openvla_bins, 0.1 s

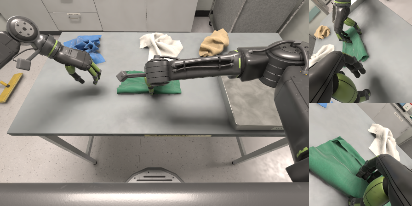R -16 -74 621, -1 50 87, -10 -86 49, 45, tips 16 11 125, 21 69 125, 4 74 125, -12 71 122, -28 70 110. L -251 -87 569, 1 53 85, -100 8 -4, 33, tips 15 -23 124, 24 -71 125, 6 -71 125, -10 -40 66, -22 -40 59. Base. Head 0 58. Camera 1326, 0 -53 -85

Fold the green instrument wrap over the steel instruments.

128 128 128 128 128 128 78 128 127 128 128 128 128 128 128 128 128 128 128 128 126 128 128 128 128 128 128 128 87 128 128 128 128 128 128 128 128 128 128 128 128 128 128 128 128 128 128 128 128
